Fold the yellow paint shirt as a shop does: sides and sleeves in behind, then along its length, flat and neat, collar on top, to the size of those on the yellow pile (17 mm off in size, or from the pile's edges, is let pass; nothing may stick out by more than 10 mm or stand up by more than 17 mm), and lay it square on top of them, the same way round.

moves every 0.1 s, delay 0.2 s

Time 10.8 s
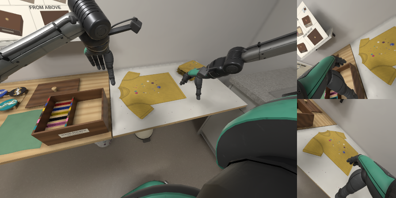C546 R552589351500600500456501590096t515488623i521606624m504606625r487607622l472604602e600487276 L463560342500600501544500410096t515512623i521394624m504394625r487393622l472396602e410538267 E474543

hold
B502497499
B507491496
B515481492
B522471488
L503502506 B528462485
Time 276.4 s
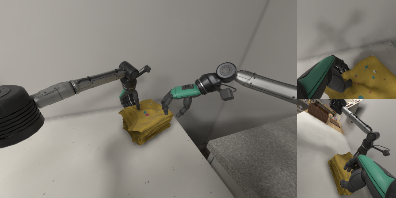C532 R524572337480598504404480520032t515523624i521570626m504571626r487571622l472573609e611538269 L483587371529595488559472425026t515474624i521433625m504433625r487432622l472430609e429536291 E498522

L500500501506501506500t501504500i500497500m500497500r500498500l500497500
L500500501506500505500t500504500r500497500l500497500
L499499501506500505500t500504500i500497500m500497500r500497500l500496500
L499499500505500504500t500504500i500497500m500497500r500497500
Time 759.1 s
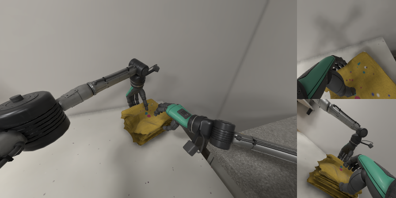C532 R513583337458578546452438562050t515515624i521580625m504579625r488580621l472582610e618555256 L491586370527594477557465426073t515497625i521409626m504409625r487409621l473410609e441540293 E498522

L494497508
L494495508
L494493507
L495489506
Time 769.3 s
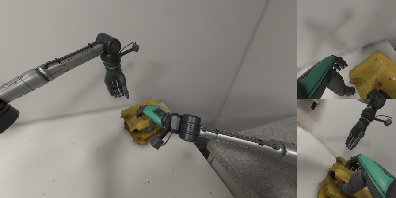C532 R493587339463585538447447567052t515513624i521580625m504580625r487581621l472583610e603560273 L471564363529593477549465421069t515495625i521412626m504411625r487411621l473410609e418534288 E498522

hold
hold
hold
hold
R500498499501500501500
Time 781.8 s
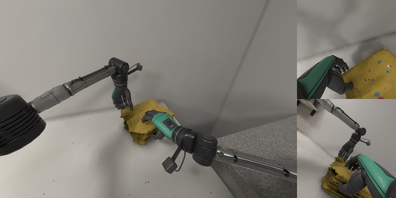C532 R500586331458576549453436560054t515512624i521582625m504582626r487582621l472585609e611564261 L474585368532590470555457429039t515480624i521426625m504426626r487426621l473423609e427541291 E498522

R513488496 L500481499504500503500t500503500i500497500m500497500r500497500l500497500
R516489495 L502479498504500503500i500498500l500498500
R518491495 L501484497503500502500t500504500i500496500m500497500r500496500l500497500
R517492495499500499500 L500490497t500502500i500498500r500498500
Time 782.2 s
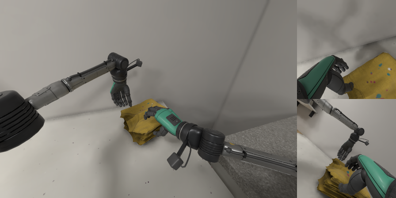C532 R504582330458576549453436560054t515512624i521582625m504582626r487582621l472585609e615559257 L473579369529592475557463427046t515483624i521423625m504423626r487422621l472420609e427538291 E498522

R516493496 L498492497500501500500t500504500i500497500m500497500r500497500l500497500
R514493497499499499500 L498491496500502499500t500502500
R514494497498500499500 L498490495501502499500t500504500i500497500m500497500r500497500l500497500e491494497
R513495496498500499500 L498489495501502499500t500502500
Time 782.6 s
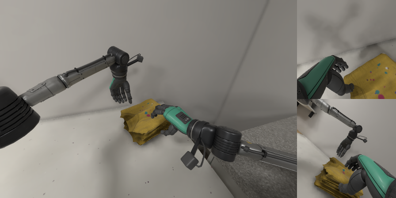C532 R511578328458577548452437561054t515512624i521581625m504582626r487582621l472585609e620554252 L473575368528593476557464426053t515487624i521419625m504419626r487419621l472417609e425537291 E498522

R512495496499500499500 L498489495501502499500t500503500i500497500m500497500r500497500l500498500
R512496496499500499500 L499489494500503499500l500498500
R512497497499500499500 L498489495500502499500t500503500i500497500m500497500r500497500l501499500
R511497497499500499500 L498489495500502499500l500498500
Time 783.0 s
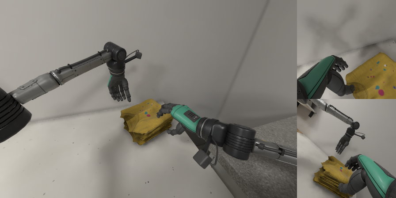C532 R516577327459579546451439562054t515512624i521581625m504582626r487582621l472585609e622549247 L472570366528593477554465423059t515490624i521416625m504416626r487416621l472414609e422535290 E498522

R510498497499500499500 L499489495501502499500t500503500i500497500m500497500r500497500l500498500
R508498497499500499500 L499490495501502499500l500497500
R507499498499500499500 L498492496t500503500i500497500m500497500r500497500l500498499
R507499498499500499500 L498494497500501499500
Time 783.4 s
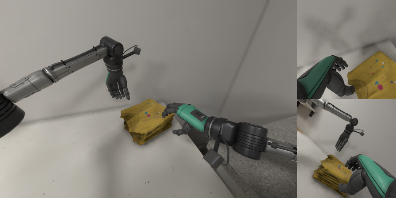C532 R521576325460580545451440563054t515512624i521581625m504582626r487582621l472585609e624546243 L472566364529593477551465422065t515493624i521413625m504413626r487413621l472410609e419534289 E498522

hold
hold
R500500500
hold
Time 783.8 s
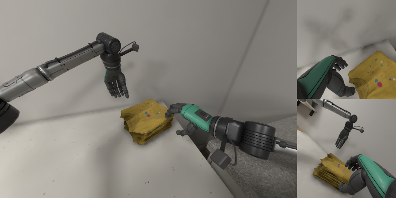C532 R523575325461581544450441564054t515512624i521581625m504582626r487582621l472585609e625545241 L471564363530593477550464421069t515495624i521411625m504411626r487410621l473412610e418533288 E498522

hold
L501499498501501501500
L502499496502501502500
L502499495504502502500
L501499494504502502500
L501500493505502503500
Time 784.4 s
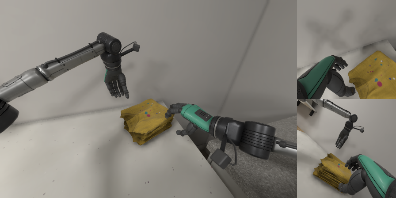C532 R523575325461581544450441564054t515512624i521581625m504582626r487582621l472585609e625545241 L472564362528594478549467420069t515495624i521411625m504411626r487410621l473412610e417533288 E498522

L502500493505502504500
L503500492505502504500
L503499492505502503500
L503499492506503503500
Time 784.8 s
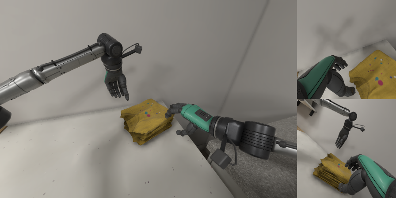C532 R523575325461581544450441564054t515512624i521581625m504582626r487582621l472585609e625545241 L472564359523596484548475416069t515495624i521411625m504411626r487410621l473412610e414534287 E498522

L502499492506503504500
L503499492505502504500
L502499492505502503500
L502500493505502503500
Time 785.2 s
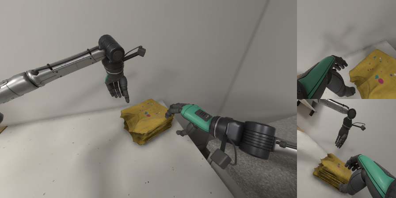C532 R523575325461581544450441564054t515512624i521581625m504582626r487582621l472585609e625545241 L473564357517598492546484413069t515495624i521411625m504411626r487410621l473412610e411534285 E498522

L502500493504502503500
L502500494503501503500
L501499496503501502500
Le497496498
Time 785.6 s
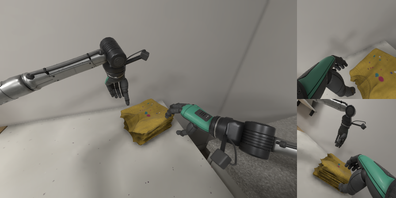C532 R523575325461581544450441564054t515512624i521581625m504582626r487582621l472585609e625545241 L474564354513599498544492411069t515495624i521411625m504411626r487410621l473412610e410534285 E498522

L500499499
hold
hold
L495500500500501499500
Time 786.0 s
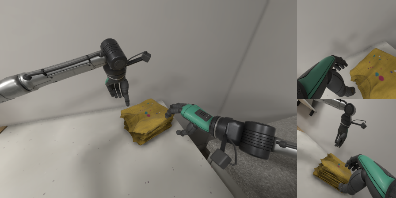C532 R523575325461581544450441564054t515512624i521581625m504582626r487582621l472585609e625545241 L474564353512599500544495410069t515495624i521411625m504411626r487410621l473412610e409533284 E498522

L490500501501501498500
L485501501501502497500
L483501501501502496500
L481502501501502496500
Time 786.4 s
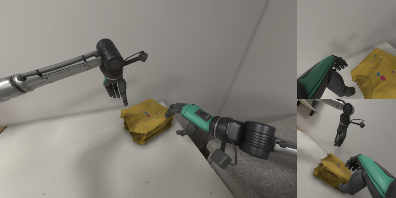C532 R523575325461581544450441564054t515512624i521581625m504582626r487582621l472585609e625545241 L471564354514599500542494410069t515495624i521411625m504411626r487410621l473412610e405534282 E498522

L481502502501502496500
L480503502501503495500
L479504502501503495500
L479505502501503495500
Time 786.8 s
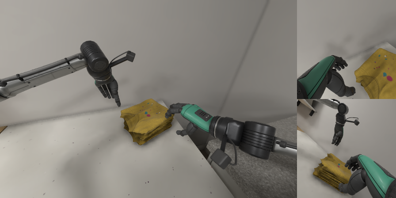C532 R523575325461581544450441564054t515512624i521581625m504582626r487582621l472585609e625545241 L463565355520598501539493408069t515495624i521411625m504411626r487410621l473412610e398536277 E498522

L479505502502503495500
L479506502502503494500
L480506502501503494500
L481509502501503494500e486504484
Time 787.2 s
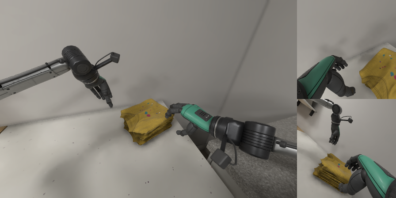C532 R523575325461581544450441564054t515512624i521581625m504582626r487582621l472585609e625545241 L454567356527596502534493406069t515495624i521411625m504411626r487410621l473412610e391540271 E498522

L482511502501502495500
L482514502501502495500
L483517502501502495500
L484518502502503495500
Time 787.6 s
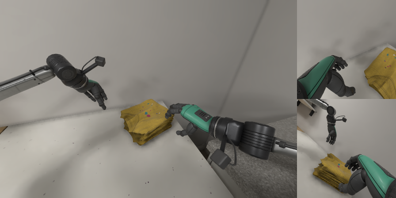C532 R523576325461581544450441564054t515512624i521581625m504582626r487582621l472585609e625545241 L446573357535594502530491405069t515495624i521411625m504411626r487410621l473412610e386542265 E498522

L486518502502503496500
L487518502501502496500
L489519501501502496500
L491518501501502496500
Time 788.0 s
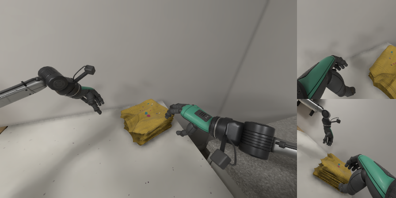C532 R523576325461581544450441564054t515512624i521581625m504582626r487582621l472585609e625545241 L441579358540591503526491404069t515495624i521411625m504411626r487410621l473412610e383545260 E498522

L491517501501501497500
L493515501501501497500
L494513501501501498500
L496507501
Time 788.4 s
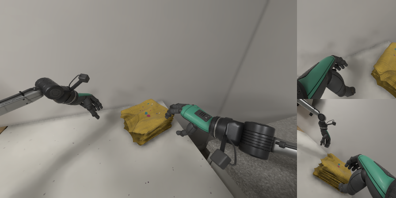C532 R523576325461581544450441564054t515512624i521581625m504582626r487582621l472585609e625545241 L438587358545589503523492403069t515495624i521411625m504411626r487410621l473412610e381548257 E498522

hold
hold
L501500499
L501499499
L503495500499500500500
